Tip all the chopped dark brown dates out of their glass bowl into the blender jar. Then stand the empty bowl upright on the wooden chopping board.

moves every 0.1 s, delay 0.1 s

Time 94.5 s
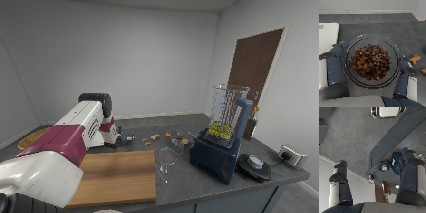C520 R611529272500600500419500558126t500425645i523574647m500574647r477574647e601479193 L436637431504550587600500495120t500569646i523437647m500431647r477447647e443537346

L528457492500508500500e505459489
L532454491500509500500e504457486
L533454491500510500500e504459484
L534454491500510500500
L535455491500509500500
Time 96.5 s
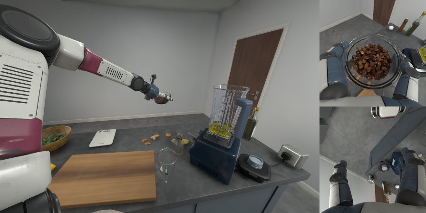C520 R611529272500600500419500558126t500425645i523574647m500574647r477574647e601479193 L509547415557550565575500434121t500571645i523438647m500432648r477448647e429490318

L541461494501510500500
L542463494500510499500
L543464493500510499500
L544465492500510499500
L546467491501509499500
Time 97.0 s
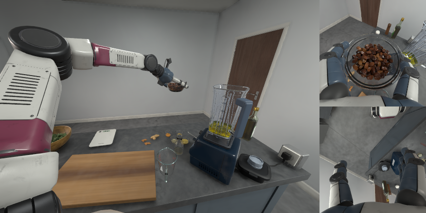C520 R611529272500600500419500558126t500425645i523574647m500574647r477574647e601479193 L531527411567551554563500422121t500571645i523438647m500432648r477448647e433496325

L547470490501509499500
L547474488500509500500
L543480487500508500500
L536487487500507499500e526505505
L526493488501505499500
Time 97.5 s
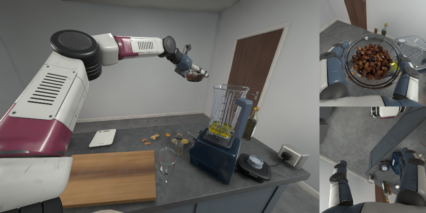C520 R611529272500600500419500558126t500425645i523574647m500574647r477574647e601479193 L555513405575551542549500413121t500571645i523438647m500432648r477449647e452496329

L516497491501503499500
L508498494500502500500
L503499497
hold
hold
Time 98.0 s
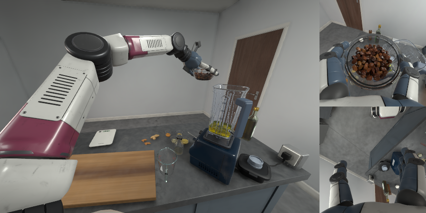C520 R611529272500600500419500558126t500425645i523574647m500574647r477574647e601479193 L564511401577551538544500410121t500571645i523438647m500432648r477449647e458497330

hold
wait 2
L499499499
L498499499
hold
hold
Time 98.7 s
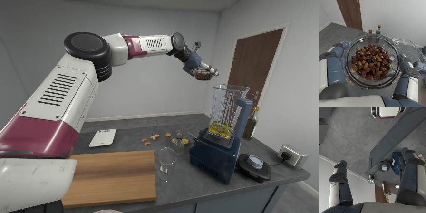C520 R611529272500600500419500558126t500425645i523574647m500574647r477574647e601479193 L563511401577550538544500410121t500571645i523438647m500432648r477448647e457497330

hold
L502499499502501502500
L504499499504502506500
L506498498507504509500
L508498497509505512500
L508497496510505514500
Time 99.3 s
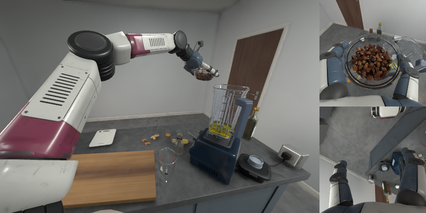C520 R611529272500600500419500558126t500425645i523574647m500574647r477574647e601479193 L565511401575554539541509409121t500571645i523438647m500432648r477449647e461497329

L508496494511505514500
L508495492512506514500i500513502m500507502r500512501
L507494492513506514500
L507494492513505514500
L508494492513505513500
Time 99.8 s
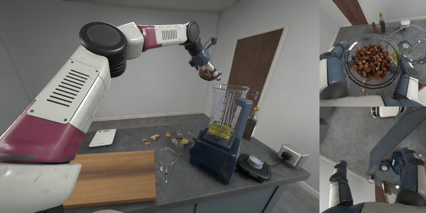C520 R611529272500600500419500558126t500425645i523574647m500574647r477574647e601479193 L568510398565562543527533410121t500572645i523438647m500432648r477449647e471493325

L509493492513505513500
L509493492513505513500
L510494493513505513500e515497492
L511495493513505513500e515498492
L510495494514505512500e514497490
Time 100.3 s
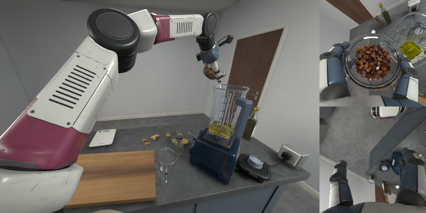C520 R611529272500600500419500558126t500425645i523574647m500574647r477574647e601479193 L573507394553565554505561421121t500572645i523438647m500433648r477449648e479491319

L509494494514506511500e512496489
L508494494513505511500e510496490
L507495494512504510500e508495491
L506496495511504508500e505495491
L505496496511504507500
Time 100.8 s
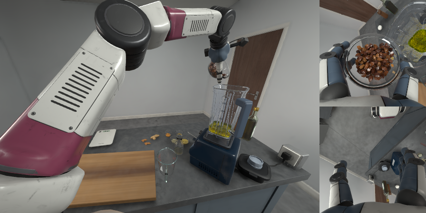C520 R611529272500600500419500558126t500425645i523574647m500574647r477574647e601479193 L578505391545561565484577438121t500572645i523438647m500433648r477449648e485489314

L504497496510504507500
L504497496509503507500
L504497496509503506500
L504497496509503506500
L503498495509503506500
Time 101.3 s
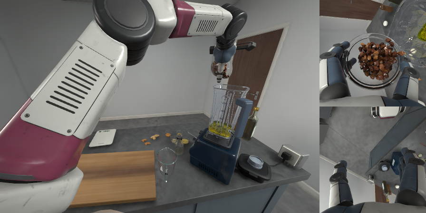C520 R611529272500600500419500558126t500425645i523574647m500574647r477574647e601479193 L581503390543554572471584455121t500572645i523438647m500433648r477449648e487486310

L504498495509503506500t500477504i500511501m500509502r500510499
L504498495509503505500
L504498495509503505500
L503499495509503506500
L504499494509503505500
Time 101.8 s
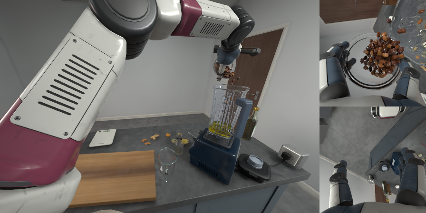C520 R611529272500600500419500558126t500425645i523574647m500574647r477574647e601479193 L583502388542546578460587471116t500568645i523437647m500433647r477448647e488484305

L504499494509503505500
L504499494509503505500
L503499494510503505500e501495491
L503500494510503505500
L503500494509503505500t500481504i500514502m500510502r500512500
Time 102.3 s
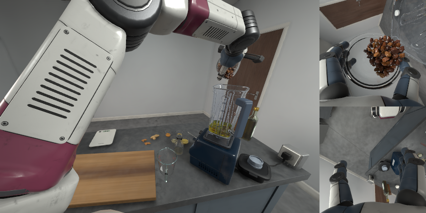C520 R611529272500600500419500558126t500425645i523574647m500574647r477574647e601479193 L585502385543536583450586489116t500567645i523437647m500433647r477449647e489481300

L503500493509503505500
L503500493510503505500
L503500493510503504500t500480503i500514501m500509502r500512500
L503501493510503504500
L503502494511504505500
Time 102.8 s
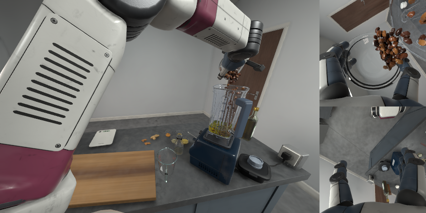C520 R611529272500600500419500558126t500425645i523574647m500574647r477574647e601479193 L587502382545524586443582507114t500567645i523437647m500435647r477449647e491479293

L503502494511504505500
L502502494511503504500
L501502495510502503500e501499497
L501502496507502503500e497500503
L500501498
